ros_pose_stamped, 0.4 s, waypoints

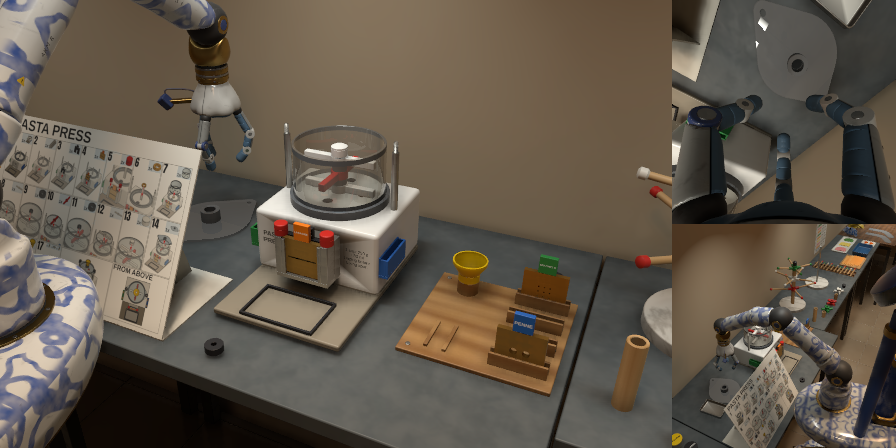R 610 -90 155, 0 0 -100, 99 -14 0, 57, tips 0 -36 147, 32 19 147, -32 18 147. Base. Camera -490 -583 654, 85 21 -48, 23 -97 -2
pose: {position: {x: 0.6104, y: -0.0897, z: 0.1547}, orientation: {x: -0.754, y: -0.657, z: 0.001, w: 0.001}}
gripper: {position: 0.0568}
thumb: {thumb_x: 0.0000, thumb_y: -0.0364, thumb_z: 0.1466}
index: {index_x: 0.0315, index_y: 0.0186, index_z: 0.1469}
middle: {middle_x: -0.0315, middle_y: 0.0177, middle_z: 0.1466}
base: {forward: 0.0000, left: 0.0000, turn_left: 0.000}

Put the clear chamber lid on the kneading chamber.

pose: {position: {x: 0.6215, y: -0.0466, z: 0.0587}, orientation: {x: -0.752, y: -0.659, z: 0.000, w: 0.002}}
gripper: {position: 0.0566}
thumb: {thumb_x: 0.0000, thumb_y: -0.0369, thumb_z: 0.1469}
index: {index_x: 0.0318, index_y: 0.0191, index_z: 0.1469}
middle: {middle_x: -0.0314, middle_y: 0.0175, middle_z: 0.1466}
base: {forward: 0.0000, left: -0.0001, turn_left: 0.000}
